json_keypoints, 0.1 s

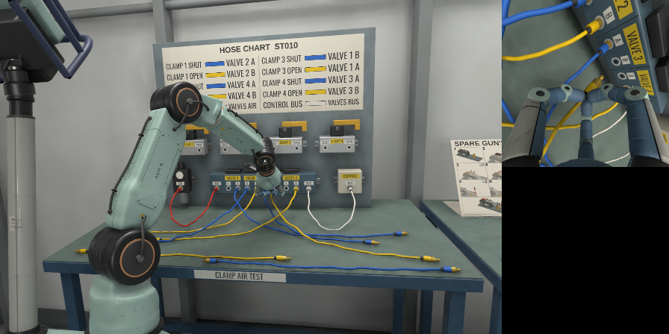R 562 -268 106, 67 -2 -74, 34 -88 33, 5, tips 0 -10 133, 11 7 130, -7 6 134. Base. Camera -706 -402 463, 97 16 -19, 15 -99 -4
{"arm": {"points": [481.4, -266.0, 194.4, 557.9, -257.3, 101.5, 566.5, -279.7, 109.9], "thumb": [0.0, -9.8, 133.1], "index": [11.2, 6.6, 130.0], "middle": [-7.0, 6.2, 133.6]}, "base": [0.0, 0.0, 0.000]}

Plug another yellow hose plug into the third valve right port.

{"arm": {"points": [503.9, -271.4, 186.0, 581.9, -266.3, 94.3, 588.4, -284.0, 101.1], "thumb": [0.0, -5.1, 130.0], "index": [11.9, 7.3, 130.1], "middle": [-1.1, 0.2, 128.6]}, "base": [0.1, 0.0, 0.000]}
